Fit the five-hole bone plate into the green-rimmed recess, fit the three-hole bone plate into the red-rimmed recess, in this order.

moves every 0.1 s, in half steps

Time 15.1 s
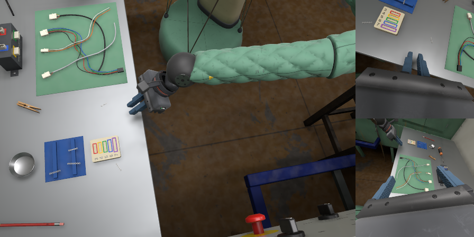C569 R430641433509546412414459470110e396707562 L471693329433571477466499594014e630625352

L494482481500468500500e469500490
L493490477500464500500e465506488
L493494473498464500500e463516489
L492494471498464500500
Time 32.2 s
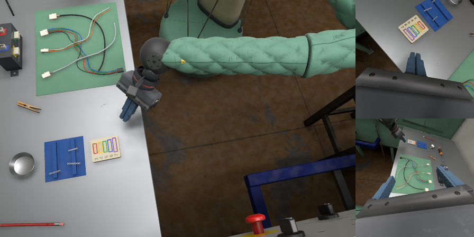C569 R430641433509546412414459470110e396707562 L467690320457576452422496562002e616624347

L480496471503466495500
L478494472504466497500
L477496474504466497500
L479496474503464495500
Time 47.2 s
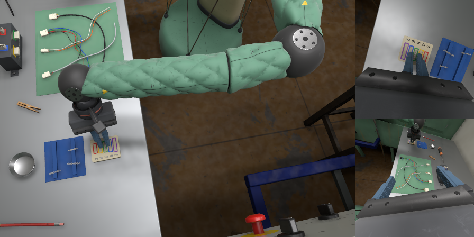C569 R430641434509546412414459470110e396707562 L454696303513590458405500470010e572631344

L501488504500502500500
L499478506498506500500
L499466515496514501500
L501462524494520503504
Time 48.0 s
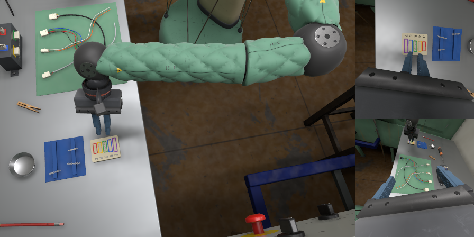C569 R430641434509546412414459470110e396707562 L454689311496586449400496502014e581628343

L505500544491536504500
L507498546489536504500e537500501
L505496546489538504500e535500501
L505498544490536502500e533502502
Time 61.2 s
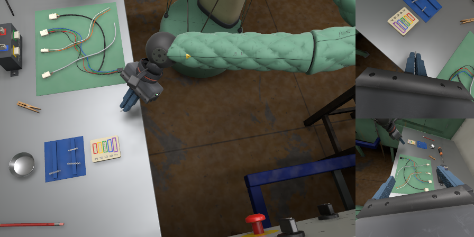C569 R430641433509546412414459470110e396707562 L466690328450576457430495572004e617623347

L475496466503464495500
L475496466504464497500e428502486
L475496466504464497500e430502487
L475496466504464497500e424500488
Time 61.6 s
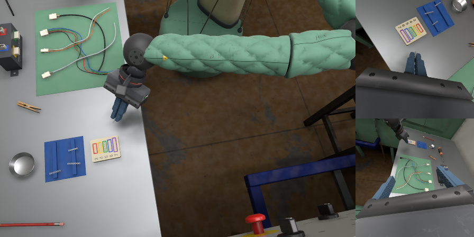C569 R430641433509546412414459470110e396707562 L460690320465578449414495550004e604624344

L475496468504464497500e423504491
L478496470503464495500
L478496472503466495500
L476496470504466497500
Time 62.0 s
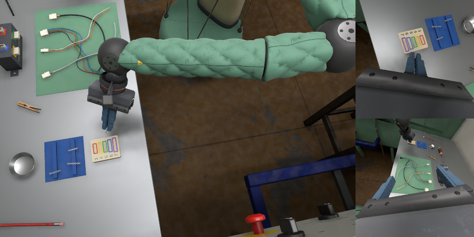C569 R430641433509546412414459470110e396707562 L455690313482581444403496526004e590624343

L476496470506464497500
L478496472506464497500
L481496473504464497500
L486496480504466497500
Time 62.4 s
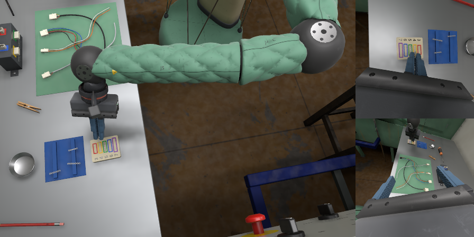C569 R430641433509546412414459470110e396707562 L451690306498583445400497499004e577625343

L489498486504466497500
L487502484502474498500
L482510483502484498500
L487512488500492500500e460510506
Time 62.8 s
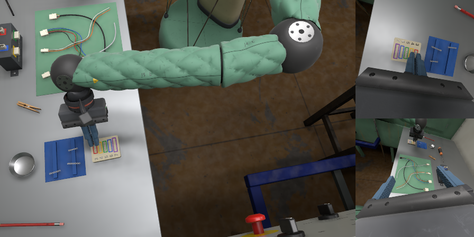C569 R430641434509546412414459470110e396707562 L447692302510585448402499480004e567626344

L495510497500496500500e470506504
hold
L503498504500498500500
hold
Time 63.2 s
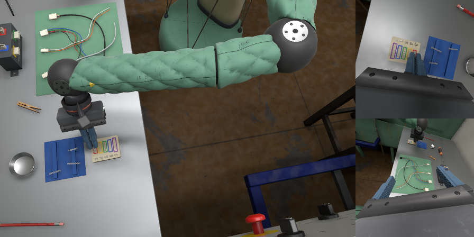C569 R430641434509546412414459470110e396707562 L447694301512585448403499477004e565626344

hold
hold
L500496502
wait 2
L500502502
L500508502498498498500
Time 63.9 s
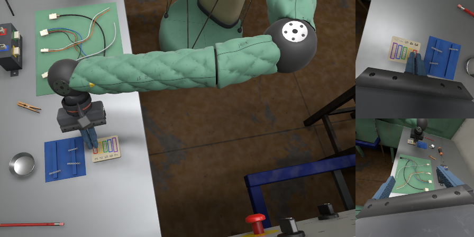C569 R430641434509546412414459470110e396707562 L447694301512585448403500477004e565626344

L500508502
L500504502
L502500502
hold
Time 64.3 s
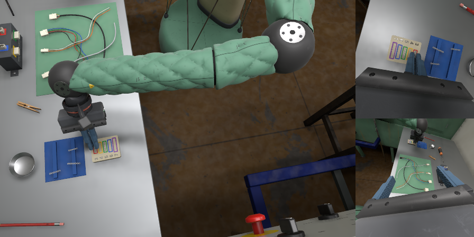C569 R430641434509546412414459470110e396707562 L447696301513584447403500476004e564627344

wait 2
L500498502500500500506
hold
L500496502
hold
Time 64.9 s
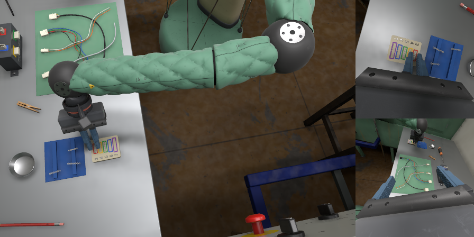C569 R430641434509546412414459470110e396707562 L447696301513584447403500476010e564627344

L501492504
L499486504
L500476510
L501464518
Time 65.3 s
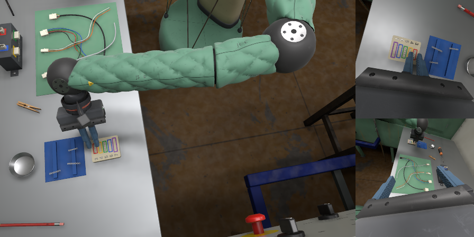C569 R430641433509546412414459470110e396707562 L447693302513584447403500476010e564626344

L503456526494506499530
L505456534487514498500
L508458541483520497500
L511458547481522498500
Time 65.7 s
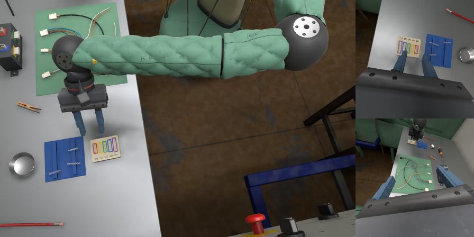C569 R430641434509546412414459470110e396707562 L448684310507578438401499487040e569623343

L509460545483522497500
L508464539485518499500
L507472533487514498500e504486499
L505480524492510500500
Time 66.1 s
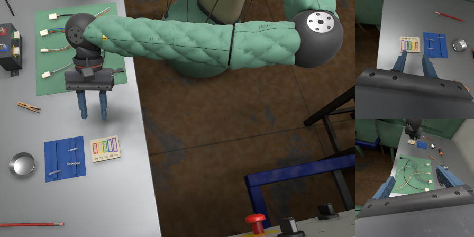C569 R430641434509546412414459470110e396707562 L449678317500571430400500500040e574619343

L503484514496506499500
L502492508
hold
hold
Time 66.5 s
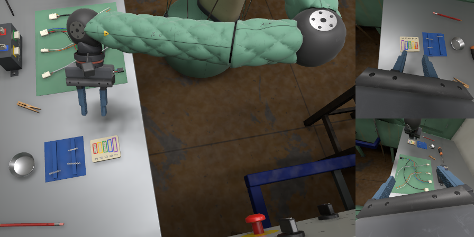C569 R430641433509546412414459470110e396707562 L450677318499571429400500502040e574618343

hold
hold
hold
hold
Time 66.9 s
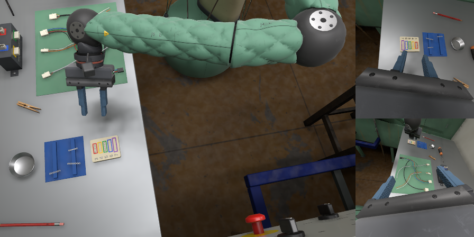C569 R430641434509546412414459470110e396707562 L450677318499571429400500502040e574618343

hold
hold
hold
hold
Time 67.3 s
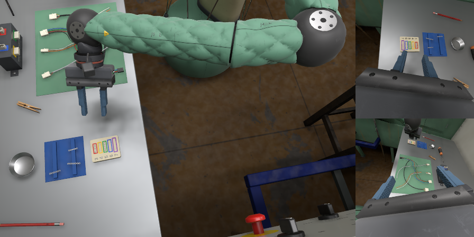C569 R430641434509546412414459470110e396707562 L450677318499571429400500502040e574618343

done
